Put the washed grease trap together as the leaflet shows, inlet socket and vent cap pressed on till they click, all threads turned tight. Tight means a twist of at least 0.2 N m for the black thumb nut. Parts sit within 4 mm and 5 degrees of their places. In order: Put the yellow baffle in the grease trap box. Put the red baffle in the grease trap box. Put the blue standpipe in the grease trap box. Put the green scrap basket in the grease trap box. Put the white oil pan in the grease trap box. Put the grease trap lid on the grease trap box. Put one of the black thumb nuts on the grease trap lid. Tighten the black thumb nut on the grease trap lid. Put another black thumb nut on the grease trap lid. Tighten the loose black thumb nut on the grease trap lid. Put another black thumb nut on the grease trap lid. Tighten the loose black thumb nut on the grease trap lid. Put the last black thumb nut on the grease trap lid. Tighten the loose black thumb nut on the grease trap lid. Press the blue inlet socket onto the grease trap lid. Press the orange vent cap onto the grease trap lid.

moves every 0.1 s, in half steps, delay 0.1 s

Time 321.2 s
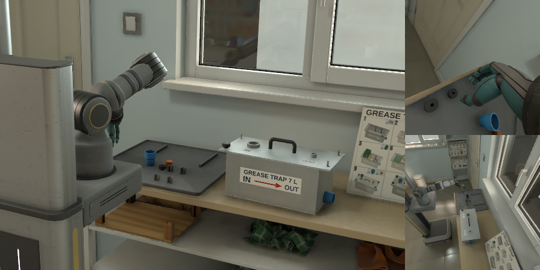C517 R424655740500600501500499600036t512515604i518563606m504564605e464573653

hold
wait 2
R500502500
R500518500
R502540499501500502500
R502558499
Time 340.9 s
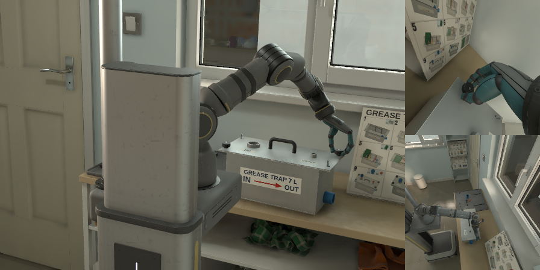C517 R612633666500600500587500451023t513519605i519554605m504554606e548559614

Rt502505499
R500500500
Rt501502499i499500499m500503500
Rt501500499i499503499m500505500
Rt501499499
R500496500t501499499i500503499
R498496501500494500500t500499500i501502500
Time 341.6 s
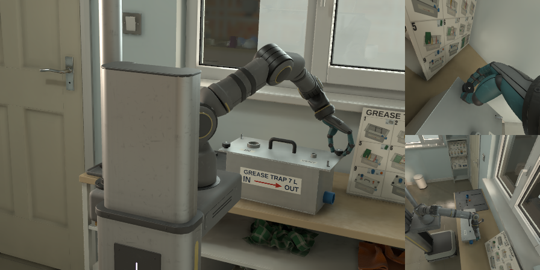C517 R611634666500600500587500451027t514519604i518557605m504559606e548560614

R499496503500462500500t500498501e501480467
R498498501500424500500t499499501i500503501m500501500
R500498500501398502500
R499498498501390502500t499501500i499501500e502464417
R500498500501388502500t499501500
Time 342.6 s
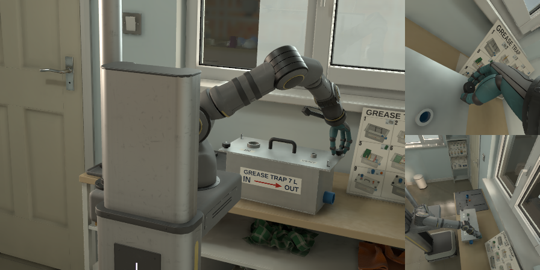C517 R611633666499600498570502572029t513518604i518560605m504560606e553557587

R504496500504386500500
R502500499503394503500t499502500i500497500m500496500e534618509
R500502500503426503500t499504500i500496500m500495500
R498502501501468502500t500504500i500496500
R500500500499526498500t501508499i499495499m500498499
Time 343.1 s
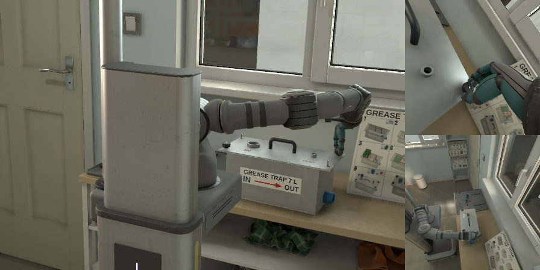C517 R611633666499600500503500600024t512521604i518558605m504557606e562582581

R500498500497572499500t502517495i499489497m500495498
R498500501499602498500t501515496i499490497m500496498e470396485
R498500501500610500500t502515496i500488497m500495499
R498502501500612500500t502516495m500495498
R498500501500612500500
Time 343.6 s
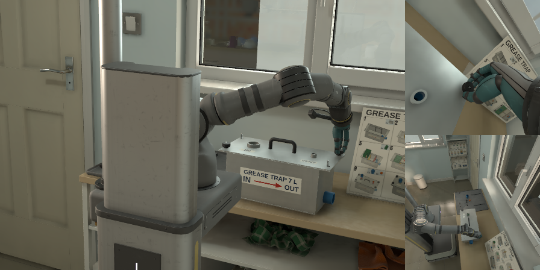C517 R611633666500600499559501581020t511523604i518556605m503555605e557567580

R500498500500612500500t503514496i499490497e449426595
R500498500501614497500t503511497i498492498m500497499
R502498499501614497500t503508498i498493498
R502498499499614498500t503507498i499494498e489516583
R501498502497614499500m501498500
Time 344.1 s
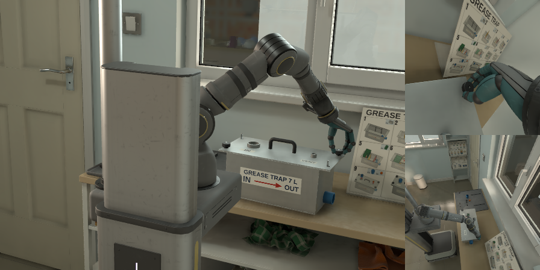C517 R611633666499600500600501508020t512523604i518557605m503554605e548551600

R501498502497606499500t501506499i500496499m500499500
R498498501497574499500t500503500i500499500m500501500
R498500501497530499500t500501500i500501501
R500500500498472501500t501500500i500502501m500502500e502488480
R500500500500428500500t501499500i500503500m500502500
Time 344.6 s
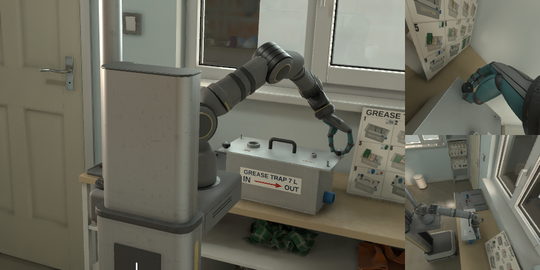C517 R611633666500600500589500454023t511521604i518557606m503555605e547558614

R499500498500400500500t501498500i500503500m500503500
R497500499500390500500e502466419
R498500501501388502500
R498500501501386502500m500502500
R500500500501386502500e538536406
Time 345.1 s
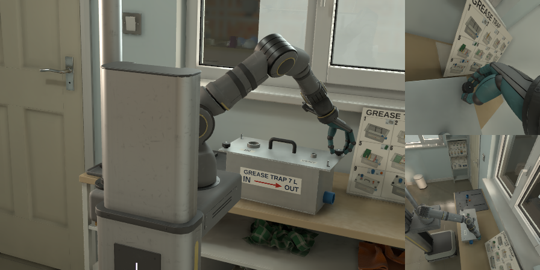C517 R611633666499600499596501528028t512519604i518560606m503558605e548552600

R500500500503388501500t501500500
R503498501503388501500m500501500
R504494500504388500500
R504496500503386501500
R502498499503392503500t500503500i500495499m500498500
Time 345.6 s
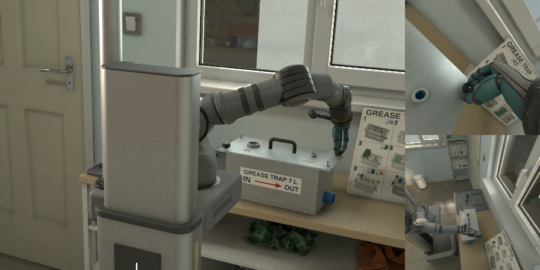C517 R611633666500600498541502591029t513519604i518560606m503560605e557567581

R500500500503424503500t500504499i500496499m500499500e518578521
R498500501503468501500t501516496i499489497m500496499
R500500500500528500500t503527490i499482494m501492497
R500500500499574498500t504534484i499476490m501489496
R498500501499602498500e470396487
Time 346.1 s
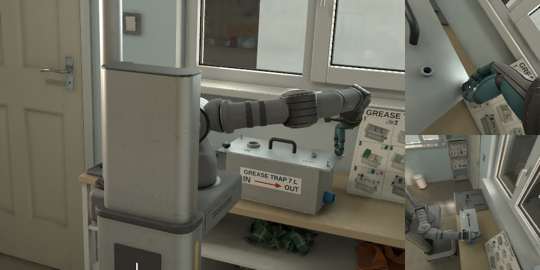C517 R611633666499600499513501599019t512524604i518557605m504556604e561581581

R496500502500610500500t505531486
R498500501500610500500t505527489i498480493m500494498
R498500501500612500500t506522492i498483495m500495499
R500500500500612500500t506517494i498487496m500497499e446426599
R503498501502614499500t506512497i499490497m500498500
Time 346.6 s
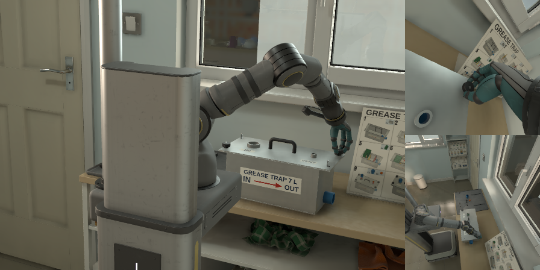C517 R611633666499600499582501557019t511525604i518557605m504556604e552556588

R503498501499614498500t504508498i499492498m500499500
R503498501499614498500t503506499i500493499m500501501e490518585
R501500502497614499500i500494499
R501500502497608499500
R498500501497576499500t502508498i499496499
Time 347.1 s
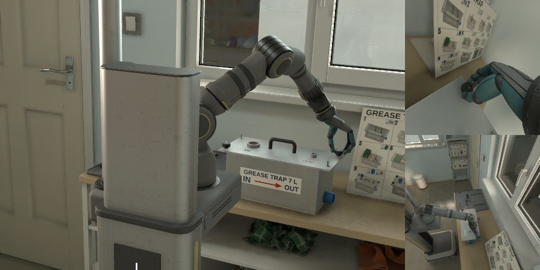C517 R611633666499600501597501474022t513521605i518555605m504556605e547554607

Rt502507499i499497499
R500500500
Rt503508499i500496499
Rt503509498i500495499
Rt503508498
Rt502507498i500496499
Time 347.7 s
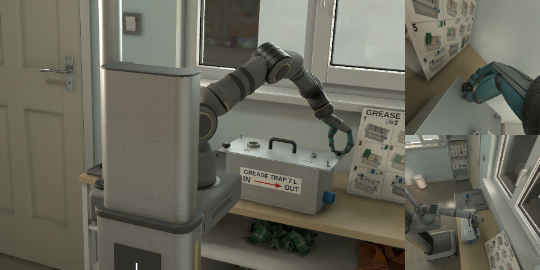C517 R611633666500600500587500451022t513522604i518556605m504556605e547559615

Rt502505499i500497499
Rt501502500i500499500
Rt500499500i500501500
Rt500499500i500501500m500502500
R500502500500494500500t500498500i500502500m500503500
R500502500500462500500t500498500i500503500m500503500
R500502500500426500500t500498500e500462444
R500500500500398500500i500502500
R500498500501390502500
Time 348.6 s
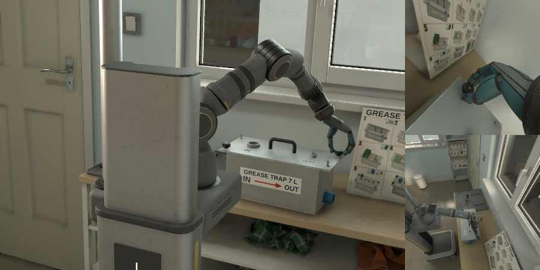C517 R612633666500600500595500469028t512519605i518560606m503559605e547556611

R498498501501388502500e511482417
R497500499501388502500m500501500
R500500500503388501500
R503498501503388501500e552572397
R503496501503388501500t501500500
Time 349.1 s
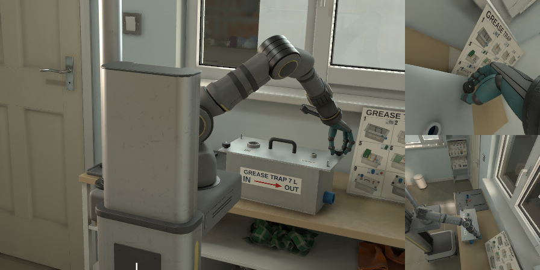C517 R611634666499600498586502552030t512518605i518560606m503560605e550553593

R504496500504388500500
R504496498504388500500
R502498499504392500500t500504500i500496500m500498500
R500500500503424501500t500505500i500495500m500495500
R498502501501466502500
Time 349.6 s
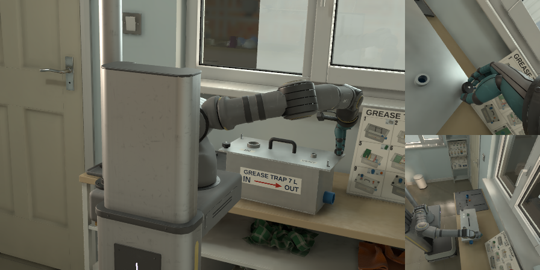C517 R611633666500600499517501598029t513518605i518560606m503560605e561577580

R500500500500528500500t500509498i499494498m500498499e496484484
R500500500500574500500t501516495i499489497m500497499
R498498501500602500500t501517494i499489496
R498500501500610500500t502517495i499488497m500497499
R498500501500612500500i499488496e444372567
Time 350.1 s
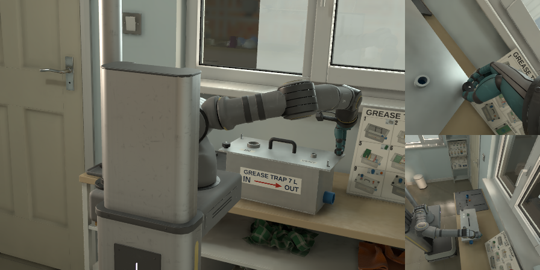C517 R611633666500600499536501593020t512523604i518556605m503556604e559572579

R500500500500612500500
R502498499500612500500t503514496i500490497
R502498499499614498500t503512496i500491497m500498499e458462596
R503498501499614498500t503511497i499491498
R503498501499614498500
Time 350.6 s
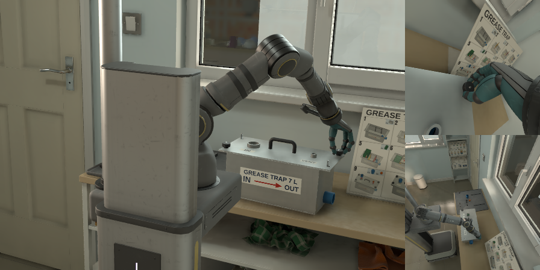C517 R611633666499600500594502534020t512524604i519557605m503556604e548551597

R503498501499614498500t503513497
R502498499499606498500t502511497i499493498m500499500
R500498500497574499500t501504499i500498499e507542551
R499500498498530501500t500501500i501501500m500501500
R501500497500472500500t500499500i501502500m500502500
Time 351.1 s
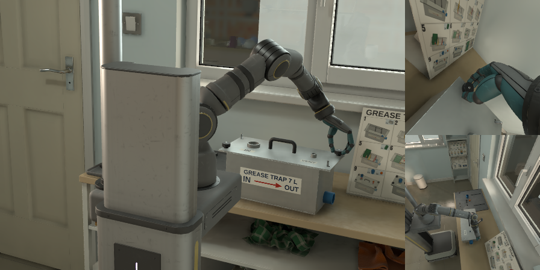C517 R611633667500600500590500456021t512522604i518556605m503555604e547557614

R502500499500426500500t500499500i500502500m500503500
R499500498500400500500t500499499i500503500
R497500499501390502500m500501500e501466421
R497500499501388502500i500501500
R498500501501386502500
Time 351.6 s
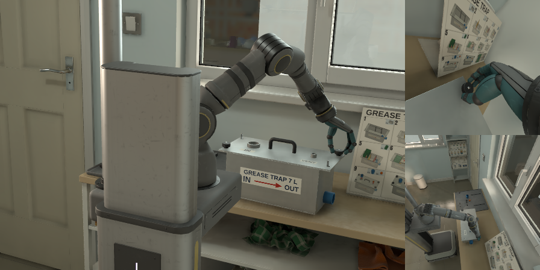C517 R611633666500600499600500502027t512519604i518559605m503558604e546551605

R498500501501386502500t500499500e541536402
R501500502503386501500m500501501
R503496501504388500500
R503494501504388500500
R503494501504386500500i500501500m500501500
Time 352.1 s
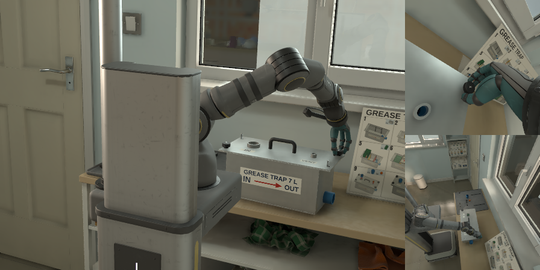C517 R611634666499600498563502577028t512519604i518560605m503559605e555561584

R503498501504392500500t501501501i499498500m500498500
R500500500503424503500t501504501i499496500m500497500
R498502501503468501500
R500500500500526500500t500504500m500499500e496486484
R500498500500574500500t501512497i500493498m500497499
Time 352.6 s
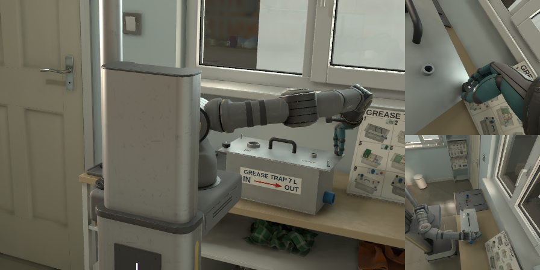C517 R611633666499600500502500600024t513521605i517558605m503557605e562581582

R500498500500602500500t501514495i500491497
R498500501500610500500i500491497e453370528
R496500502500612500500t503516496i499488497m501495499
R498500501500612500500t504517495i499487497m501494499e438392594
R500498500500612500500t505519494i499486496m501493498
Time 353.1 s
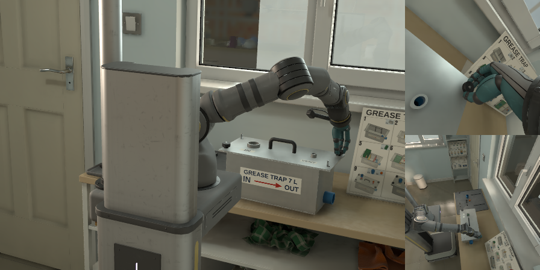C517 R611634666499600499565501576019t511524604i518556605m503555604e554560585

R501498502499614498500t505516495i499487496m500494498
R501496502499614498500t504512497i499490498m500496499e473492590
R501498502498614496500t503509498i500493498m500498499
R501498502499614498500t503507499i500494499m500499500
R501498502497606499500t502506499i500496499m500501500
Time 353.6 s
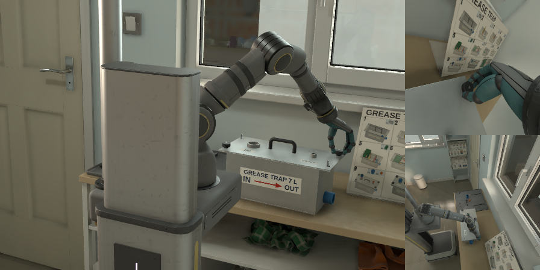C517 R611633666499600500600501500020t512523604i518556605m503554605e546551605

R499498503497574499500t503505499i499498499e507544553
R499500503497538499500t503504499
Ri500499500
R500500500
Rt503508498i500497499m500499499
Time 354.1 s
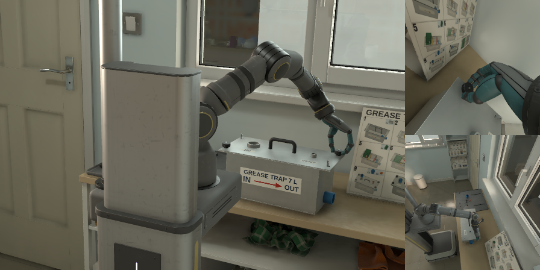C517 R611633666500600500587500451022t512521605i517556605m503555605e547558615

Ri500496499
Rm500499500
Rt502507499
Rt501502500i500499500
R500500500501494502500t500499500i500501500m500501500
R500500500501462502500t500499500i500502500m500502500
R500500500501426502500t500498500i500502500m500503500
R500500500498398501500t500498500i500503500m500503500
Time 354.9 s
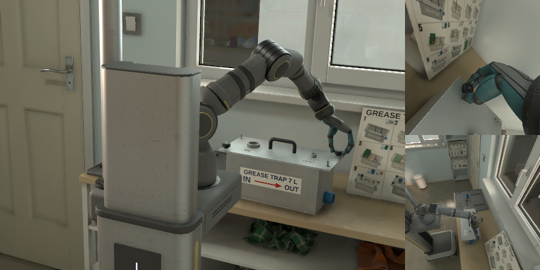C517 R612633666500600500593500463025t512519605i518557605m503556605e547557614

R498500501500390500500t500498500i500502500e502466423
R497500499501388502500
R497500499501388502500m500502500
R500500500501386502500t501500500e541536402
R501500502503386501500i500501500
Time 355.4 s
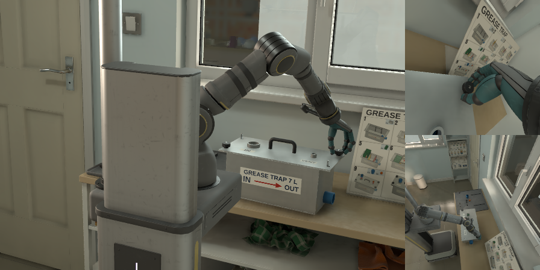C517 R611633666499600499590501544029t512517605i518560605m503559605e547550598

R503498501503388501500
R504494500504388500500
R504496500503388501500
R502498499503392501500t500504500i500497500m500498500
R500500500503424501500t500505499i500498500m500499500
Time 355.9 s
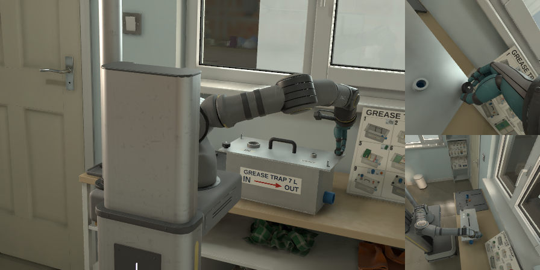C517 R612633666500600498525501597030t513518605i518560605m503560605e559572580

R498502501503468501500t501516496i499490498m500495499e508538509
R500500500500528500500t500503500i500497500m500497500
R500500500500574500500t501513497i500492498m500496499
R498500501500600500500t503525490i499483494m500494497
R498502501500610500500t504531486i499480492m501492496e454372530
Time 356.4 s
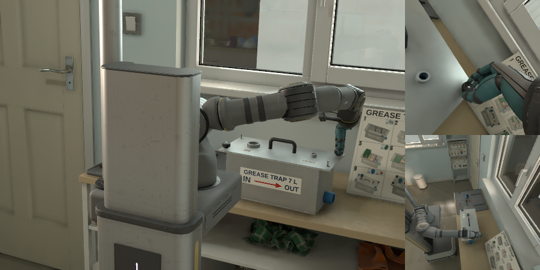C517 R612633666500600499528501596020t512523604i518557605m503555604e560577580

R498502501500612500500t504526489i499483494m501495498
R499500503500612500500t505524491m501494499
R501498502500612500500t506520493i499485495m500495499e442426603
R501498502501612497500t506517495i499488497m500496500
R503498501499614498500t505512497i499491498m500498500
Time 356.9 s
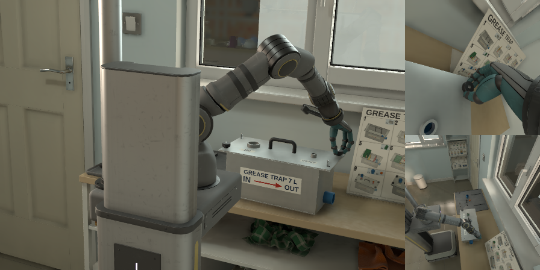C517 R611633666498600499591502542018t511524604i519556605m504555604e549552594

R503498501499614498500t504509498i499493498m500499500e488520583
R503500501497614499500t504507498i499495499m500501500
R501500502497608499500t503505499i499497499
R501500502497574499500t501503500i500499500
R501500502497530499500t499501500i500501500
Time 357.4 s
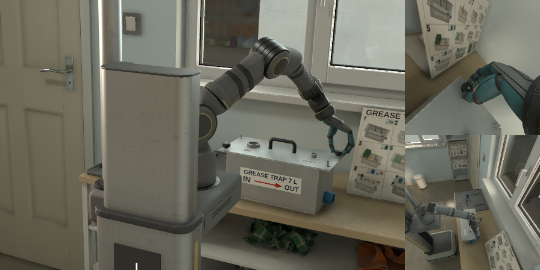C517 R611633666499600500592501460022t513521605i518556605m503555605e546555612

R500500500498472501500t500501500i501502500m500501500e502486480
R500500500500428500500t501500499i500503500m500502500
R500500500500400500500t501499499i500503500m500503500
R499500498500390500500t500498499i500503500m500503500
R497500499501388502500i500501500e513482418
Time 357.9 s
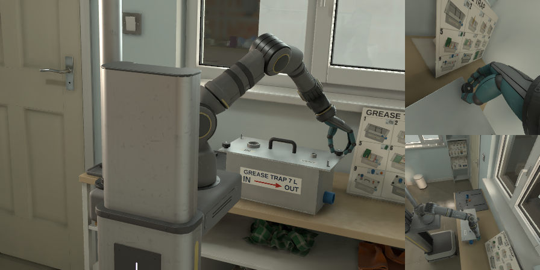C517 R612633666500600500600500494027t512519604i518559605m503558605e545552609

R497502499501386502500t500499500
R498502501501386502500
R501500502500388500500m500501500e559576394
R503498501502388499500
R506494499504388500500
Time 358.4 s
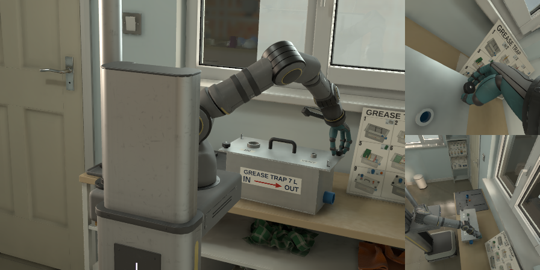C517 R611634667499600498569502572029t512518604i518560605m503560605e551555590

R504494498505386502500
R502498499503392503500t501502500i499498500m500498500
R500500500503424501500t501504500i499496500m500496500
R498502501503468501500
R500500500500528500500t500504500i500501500
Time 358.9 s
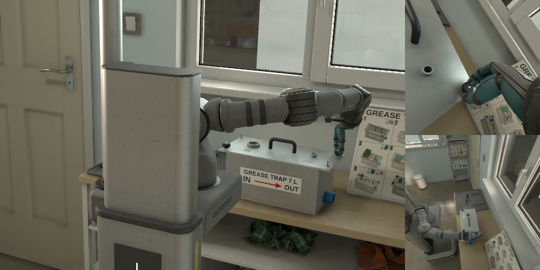C517 R611633666500600500502500600025t513520604i518558605m503557605e561580582

R500500500498574501500t501507499i500495499e480434474
R498500501498602501500t501516496i500488497m500496499
R496500502500610500500t502521493i499484495m500495498
R496502502500612500500t503521492i499484494m500494497e439370571
R498500501500612500500t505523491i499482494m500492497
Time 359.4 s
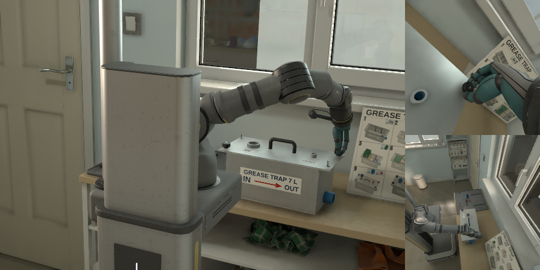C517 R611634666499600499559502581019t510524604i518556605m503555604e557565582

R500498500501612497500t506522492
R500496500501612497500i499483495e453460598
R503496501498612496500t506518494i499485496m501495499
R503498501499614498500t505515496i499488497m501497500
R501498502497614499500t504511497i500491497m501499500e499540581
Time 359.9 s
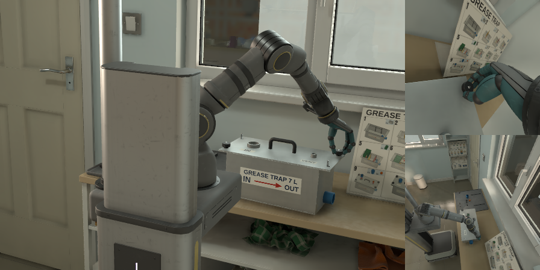C517 R611633666499600500600501509019t512524604i518556605m503553604e545550603

R501498502497608499500t504508498i500493498m501500500
R501498502497574499500t504507499i500495499m500501500
R501498502497538499500t504505499i499497499
Rt504504499i499498499m500501500
Rt503504499
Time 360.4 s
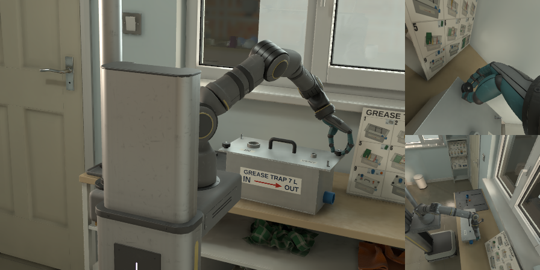C517 R611633666500600500587500451022t512521604i518556605m504555605e546557616

Rt503506499
Rt503510498i500494499m500498500
Rt503516496i500491498m500496499
Rt503514497
Rt501504499i500498499m500500499
Rt500499500i500501500m500502500
R501500502t500498500i500502500m500503500
R501502502500492500500t500498500i500503500m500503501
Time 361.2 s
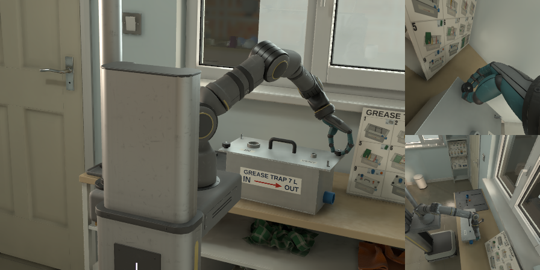C517 R611633666500600500587500451022t512521604i518556605m504555604e546558616

R501502502500462500500t501498500m500503500
R500500500500424500500
R499500498501400502500e499452426
R497500499501390502500m500502500
R497500499501388502500
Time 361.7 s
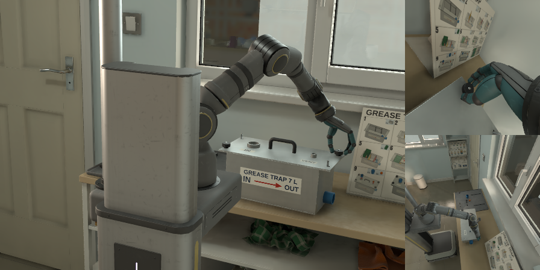C517 R612633666500600499599500486028t513518604i518559605m504558605e545552610

R498500501501386502500i500501500e525504411
R500500500503388501500
R502500499503388501500
R503498501503388501500
R503496501504388500500
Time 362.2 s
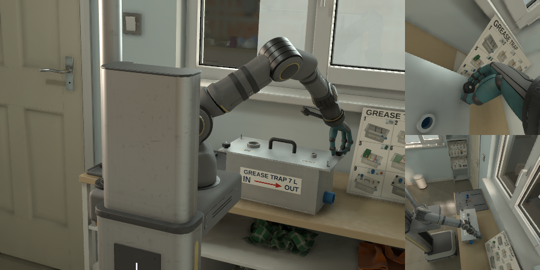C517 R611634666499600498575502566029t513518604i518560605m504560605e551555590

R504496498504388500500e553642456
R504498498504394500500t500503500i500498500m500498500
R501500497503426501500t500505500i500496500m500496500
R498500501501468502500i500496500
R498500501500526500500t501509498i500495499
